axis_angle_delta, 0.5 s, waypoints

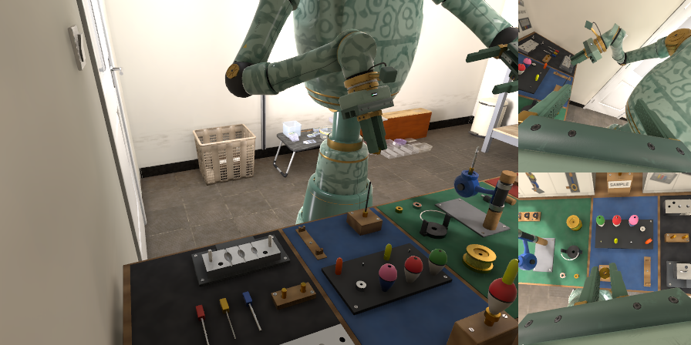R 406 -234 1048, 45 8 -89, 18 -98 1, 18. L 390 72 1172, -36 -91 -20, -87 25 42, 110. Base. Camera 918 -727 1337, -82 34 -47, 40 92 -1

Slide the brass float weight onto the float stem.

right position: -1.7 1.2 -7.4; rotation: 0.05 0.36 0.93 1.6; gripper: 0.0
left position: 0.0 0.0 0.0
base: 0.0 0.0 0.0
